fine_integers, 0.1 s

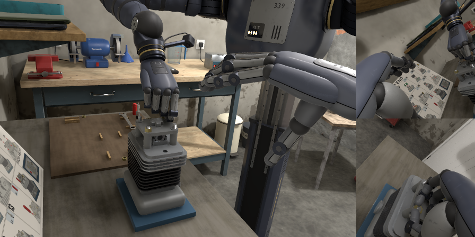R 465 -53 1052, -1 -1 -100, 45 89 -1, 0, tips 20 37 105, 19 59 106, 7 45 63, -10 42 56, -22 42 51. L 592 197 1166, 3 -65 -76, -3 76 -65, 96, tips 15 12 123, 21 -106 124, 4 -107 125, -13 -107 121, -28 -103 103. Base. Camera 896 334 1286, -73 -58 -36, -65 76 7
46543,-5297,105243,-7213,-30525,182,0,1981,3739,10463,1862,5869,10648,664,4456,6292,-974,4245,5611,-2183,4179,5101,59157,19725,116622,-678,29306,-10762,9600,1529,1243,12293,2128,-10583,12418,438,-10658,12496,-1264,-10690,12148,-2786,-10299,10301,0,0,0

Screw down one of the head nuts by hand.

47159,-5641,105230,-10626,-29526,45,0,1981,3839,10463,1862,5769,10648,666,4437,6303,-1064,4233,5573,-2133,4136,5146,59394,19615,116580,-690,29325,-10741,9600,1575,1163,12349,2129,-10597,12427,391,-10605,12541,-1261,-10687,12151,-2807,-10467,10251,-9,-1,-2
